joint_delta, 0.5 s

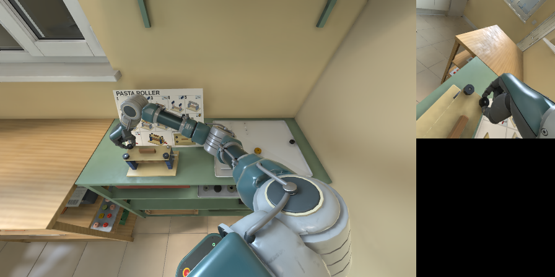R joints 54 22 -45 81 62 -75 -20, 621 -8 122, 0 -1 -100, 52 85 -1, 7, tips 5 30 122, 17 60 125, 7 45 63, -10 42 56, -22 42 51. Torso joints 722. Base. Head -39 50. Camera 114 -50 619, 50 -40 -77, -63 -78 0

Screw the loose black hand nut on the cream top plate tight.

R480505497555399506665493t520539481i509460474m500500500r500500500l500500500 B500500499
